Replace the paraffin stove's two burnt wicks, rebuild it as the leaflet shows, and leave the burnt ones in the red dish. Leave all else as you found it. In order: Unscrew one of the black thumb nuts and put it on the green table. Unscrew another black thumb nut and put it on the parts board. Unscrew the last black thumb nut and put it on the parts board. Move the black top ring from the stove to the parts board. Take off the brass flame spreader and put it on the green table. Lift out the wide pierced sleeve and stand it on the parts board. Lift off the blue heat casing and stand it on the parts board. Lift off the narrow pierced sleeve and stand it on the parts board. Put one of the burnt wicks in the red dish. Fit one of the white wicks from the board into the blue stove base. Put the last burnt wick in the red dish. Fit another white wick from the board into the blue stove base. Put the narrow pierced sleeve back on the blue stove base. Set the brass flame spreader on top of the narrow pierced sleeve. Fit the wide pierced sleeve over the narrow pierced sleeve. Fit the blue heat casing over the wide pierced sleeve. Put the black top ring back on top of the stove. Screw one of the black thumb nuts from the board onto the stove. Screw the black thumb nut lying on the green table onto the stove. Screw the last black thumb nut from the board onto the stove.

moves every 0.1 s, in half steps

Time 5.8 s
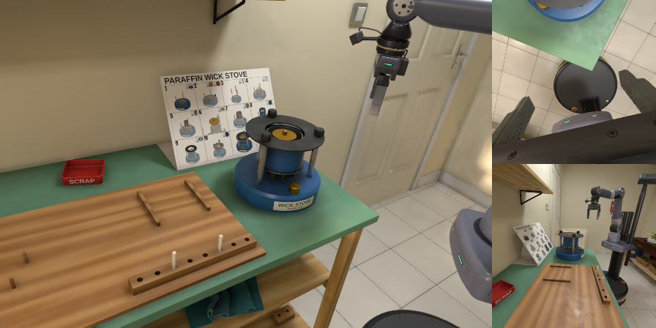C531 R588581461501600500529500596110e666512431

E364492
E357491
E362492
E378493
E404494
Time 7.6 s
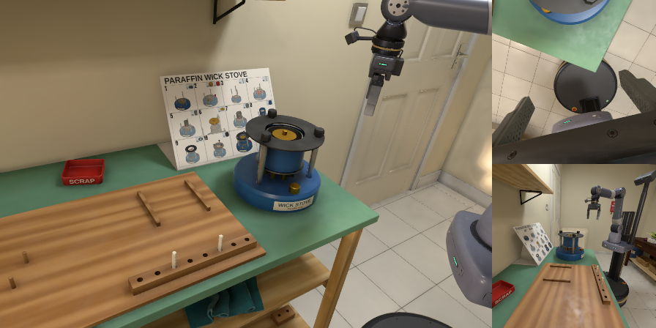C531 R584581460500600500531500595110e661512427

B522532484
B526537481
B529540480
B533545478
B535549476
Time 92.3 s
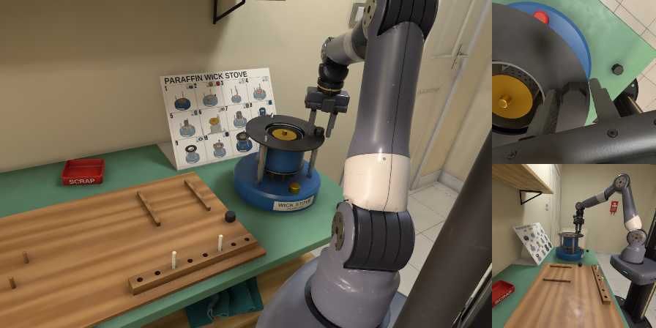C531 R564615483500600499598500482040e565520407

R500500500500608500500
R498500499500608500500
R500500500500608500500
R501498498500606500500
R501498498500606500500
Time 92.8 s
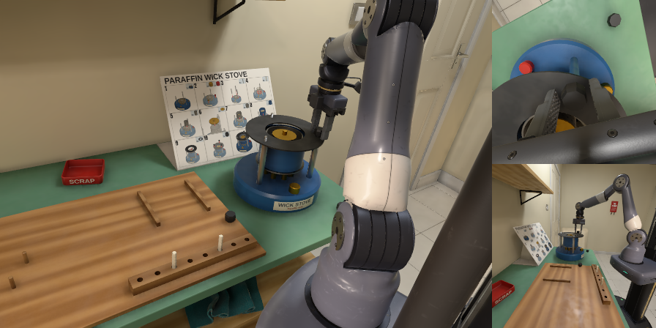C531 R565615483500600500535500406040e565520407

R500498500500606500500
R500500500500606500500
R499500497500608500500
R499500497500608500500
R500498500500602500500
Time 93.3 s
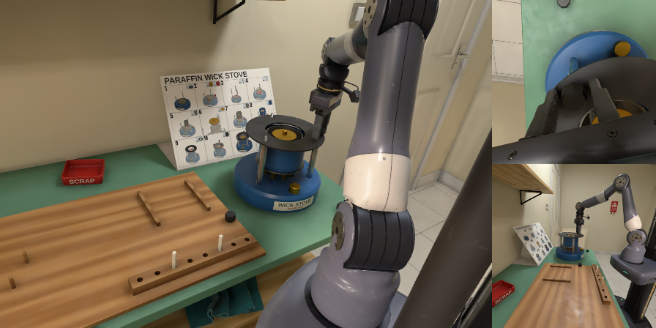C531 R565615483500600500439500421040e565520407

R500498500500580500500
R500500500500552500500
R501500498500526500500
R501498498500508500500
hold
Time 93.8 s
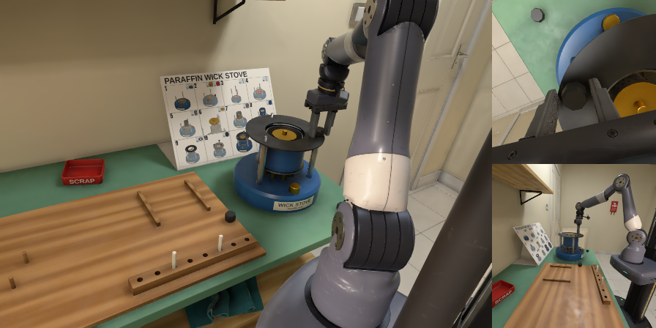C531 R565615483500600500411500455040e565520407

R498500499500500500481
hold
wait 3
R501498498500500500492
hold
hold
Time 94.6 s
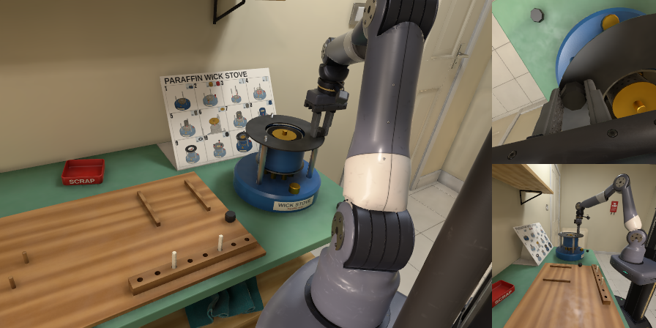C531 R564615483500600500411500455028e565520407

R501498498502454501500
R501498498502408501500
R501498498501396498500
R501498498501394498500
R501498498501394498500
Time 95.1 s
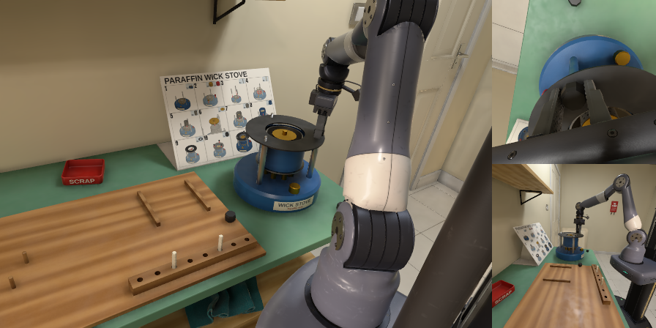C531 R564615483500600500475500403028e565520407

R501498498501392498500
R501498498501392498500
R501498498502394501500
R501498498502394501500
R501498498502392501500
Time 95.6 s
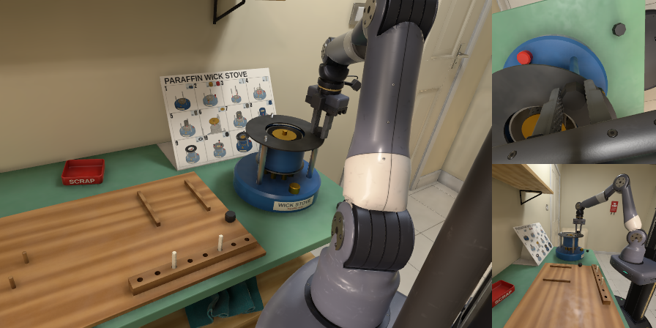C531 R564615483500600499570500428028e565520407

R501498498502392501500
R501498498502394501500
R501498498502394501500
R501498498502392501500
R501498498500392500500
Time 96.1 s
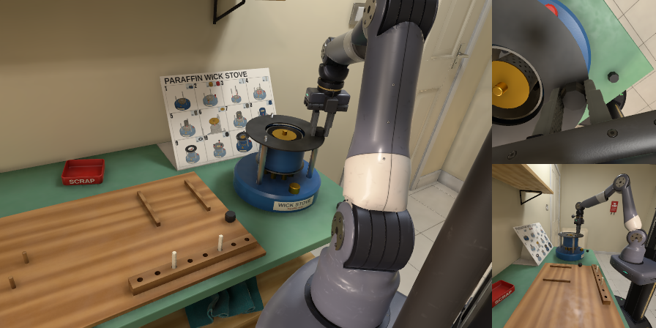C531 R564615483500600500597500523028e565520407

R501498498500392500500
R501498498500394500500
R501498498500394500500
R501498498500392500500
R501498498501394498500
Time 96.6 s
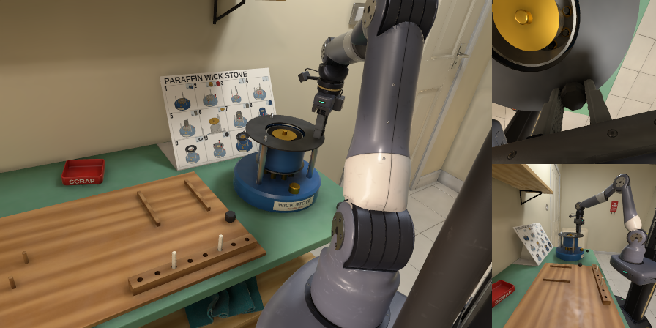C531 R564615483500600500532500595028e565520407

R501498498503392499500
R501498498500392500500
R501498498500392500500
R501498498502394501500
R501498498501392498500
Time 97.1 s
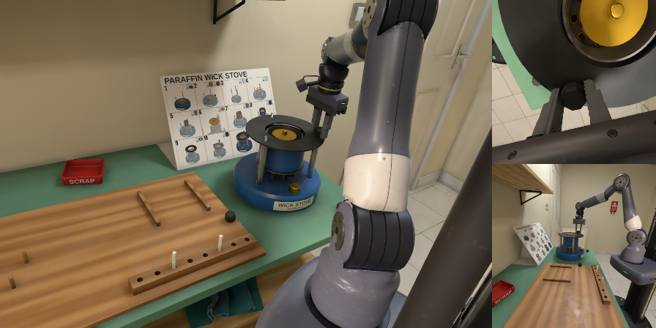C531 R564615483500600500435500576028e565520407

R501498498501396498500
R501498498502420501500
R501498498500446500512
R501498498500472500500
hold
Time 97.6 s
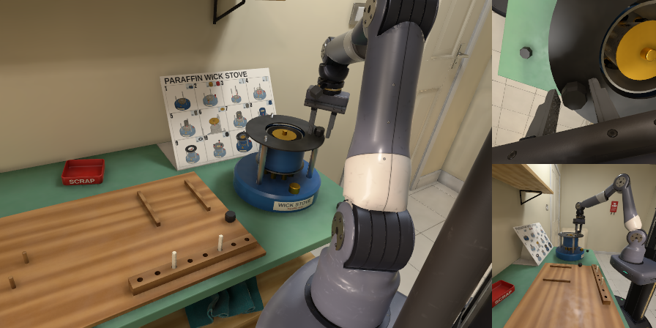C531 R565615483500600500405500531040e565520406

R500500500
hold
hold
hold
R500498500500546500500
R500498500500592500500
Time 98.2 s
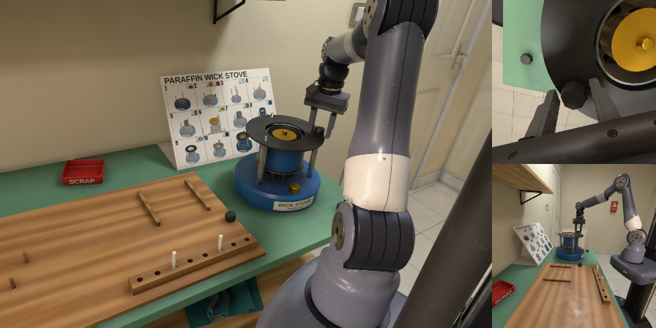C531 R565615483500600500415500553040e565520406

R499500497500606500500
R499500497500606500500
R500498500500606500500
R500498500500606500500
R501500498500608500500
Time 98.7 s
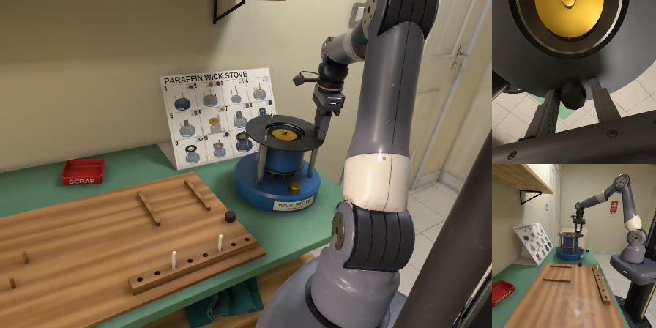C531 R564615483501600500501500600040e565520406

R501500498500608500500
R501500498502608501500
R500500500502608501500
R498498499499608502500
R498498499499606502500
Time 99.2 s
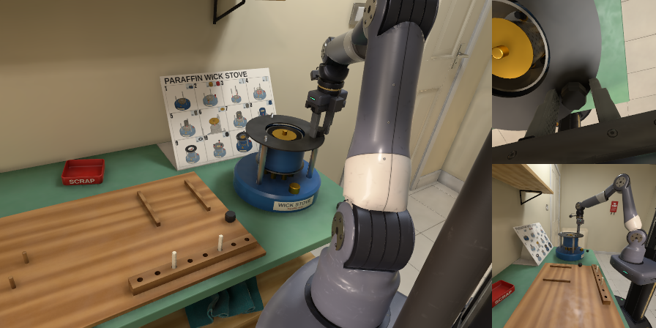C531 R564615483500600500586500551040e565520406

R501500498500606500500
R501500498500606500500
R500498500499606502500
R500498500499608502500
R501500498500606500500
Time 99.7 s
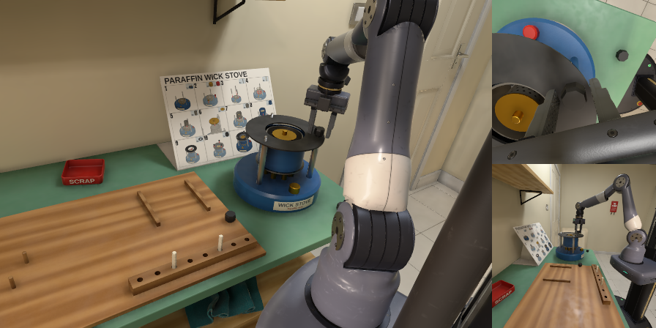C531 R565615483500600500588500453040e565520407

R499500497500608500500
R498498499500606500500
R500498500500606500500
R500500500500606500500
R501500498500608500500
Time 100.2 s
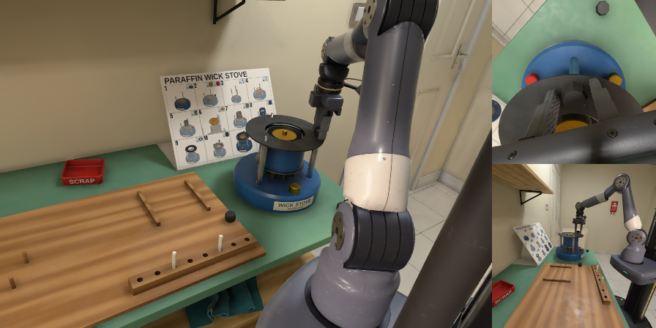C531 R564615483500600500506500400040e565520407

R501500498500606500500
R501498498500606500500
R498498499500606500500
R498498499502604501500
R500500500502580501500
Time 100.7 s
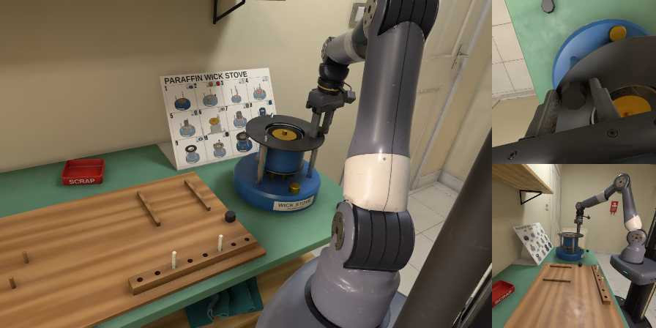C531 R564615483500600500420500440040e565520406

R501500498500552500500
R501500498500528500500
hold
hold
R500498500500498500481
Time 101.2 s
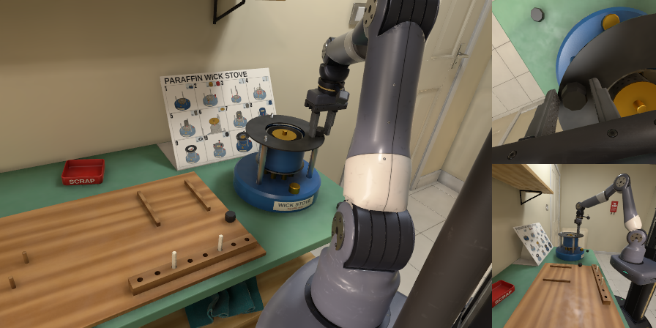C531 R565615483500600500411500455040e565520406

hold
hold
hold
hold
hold
R501500498500458500492
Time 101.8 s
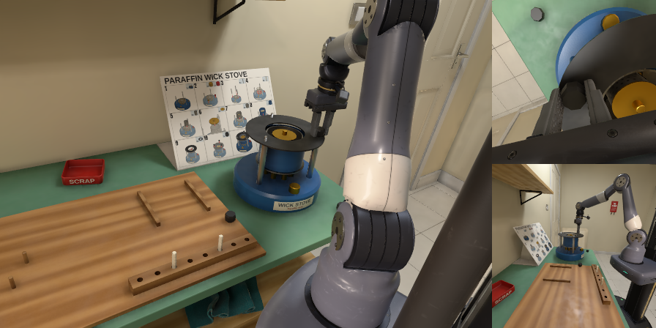C531 R564615483500600500413500451028e565520406

R501500498500414500500
R501500498500398500500
R501500498501396498500
R501498498501396498500
R501498498500398500500
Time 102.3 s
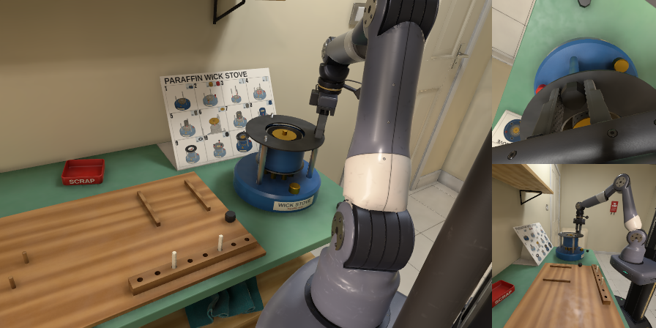C531 R564615483500600500491500400028e565520406

R501498498500398500500
R501498498501400498500
R501498498501398498500
R501498498500396500500
R501498498500398500500
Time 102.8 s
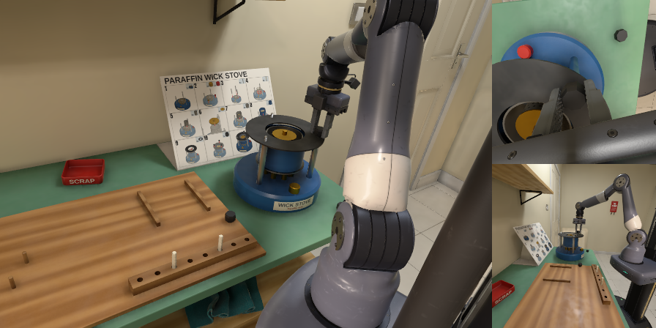C531 R564615483500600499578500437028e565520407

R501498498500396500500
R501498498500398500500
R501498498500398500500
R501498498500398500500
R501498498502398501500
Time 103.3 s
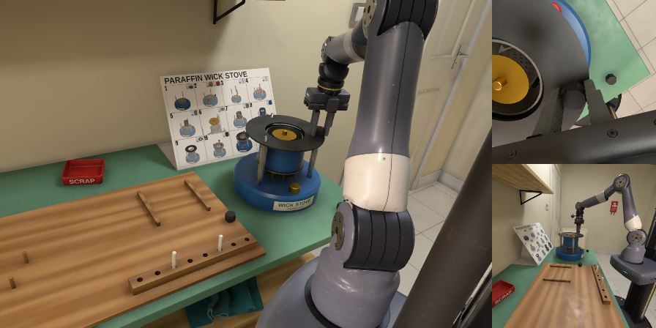C531 R564615483500600499596500530028e565520407

R501498498502398501500
R501498498500398500500
R501498498501396498500
R501498498501398498500
R501498498500396500500
